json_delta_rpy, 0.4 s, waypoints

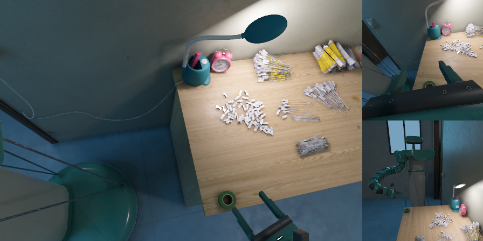R 634 -59 182, -33 86 -39, 93 36 0, 80. Camera 378 -54 842, 13 36 -92, 99 -11 10

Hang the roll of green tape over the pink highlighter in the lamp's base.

{"arm": {"position": {"x": 0.1, "y": -0.4, "z": -101.1}, "rotation": {"roll": 0.0, "pitch": 0.0, "yaw": -0.1}}}
